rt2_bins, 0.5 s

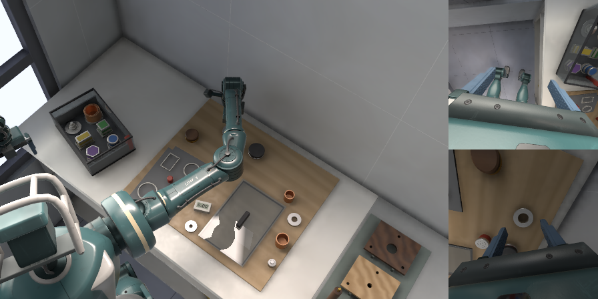R 281 -726 878, 0 0 -100, 74 -67 0, 69. L 463 -41 1028, 0 0 -100, 0 -100 0, 110. Base. Camera -497 -93 2386, 40 -31 -86, -58 -81 3

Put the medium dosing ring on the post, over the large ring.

0 128 128 114 128 128 128 96 128 128 128 128 128 128 0 128 128 128
